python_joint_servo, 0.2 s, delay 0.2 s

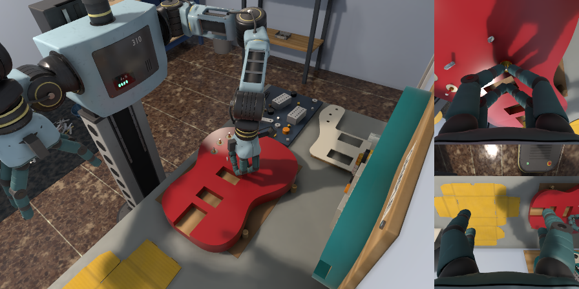R joints 0 108 29 113 -61 107 122, 354 -362 321, 0 0 -100, 0 100 0, 112, tips 19 -66 131, 19 66 131, -19 66 131, -19 -66 131. L joints 91 17 -102 81 -83 76 33, 489 15 65, -4 -7 -100, 87 -50 0, 4, tips 18 9 131, 19 -11 131, -19 -5 131, -19 5 131. Torso joints 677. Base. Camera 777 -414 684, -47 53 -71, 80 60 -7
right.servo_j([-0.007, 1.888, 0.500, 1.976, -1.065, 1.865, 2.135])
right.gripper.move(0.112)
right.move_thumb(0.019, -0.066, 0.131)
right.move_index(0.019, 0.066, 0.131)
right.move_middle(-0.019, 0.066, 0.131)
right.move_ring(-0.019, -0.066, 0.131)
left.servo_j([1.592, 0.295, -1.776, 1.421, -1.451, 1.325, 0.582])
left.gripper.move(0.004)
left.move_thumb(0.018, 0.009, 0.131)
left.move_index(0.019, -0.011, 0.131)
left.move_middle(-0.019, -0.005, 0.131)
left.move_ring(-0.019, 0.005, 0.131)
torso.move(0.677)
base.move(0.000, 0.000, 0.000)

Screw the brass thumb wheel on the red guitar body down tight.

right.servo_j([-0.010, 1.888, 0.499, 1.978, -1.067, 1.860, 2.136])
left.servo_j([1.571, 0.291, -1.765, 1.408, -1.460, 1.423, -0.518])
left.gripper.move(0.000)
left.move_thumb(0.018, -0.009, 0.123)
left.move_index(0.019, 0.013, 0.117)
left.move_middle(-0.019, 0.017, 0.117)
left.move_ring(-0.019, -0.018, 0.116)
torso.move(0.678)
